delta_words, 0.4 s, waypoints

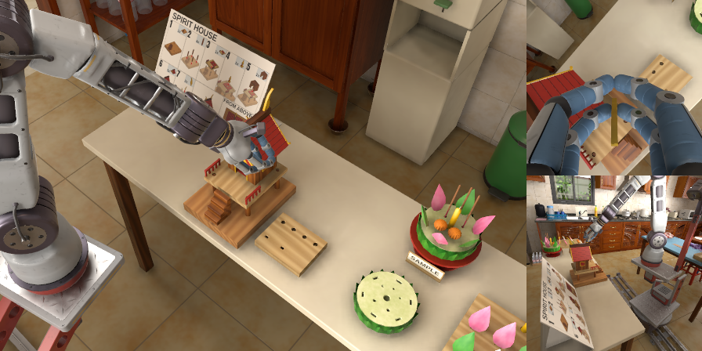R 6 916 809, 57 78 27, 9 26 -96, 0, tips 19 -6 146, 18 7 146, -18 9 147, -18 -9 147. Base. Camera 1997, 0 77 64, 100 -1 0

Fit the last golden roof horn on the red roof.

R left 32 up 51 away 51 tipnear 4 ccw 25 tipright 2t500502500i500496499m500493498r500506498 B500500500
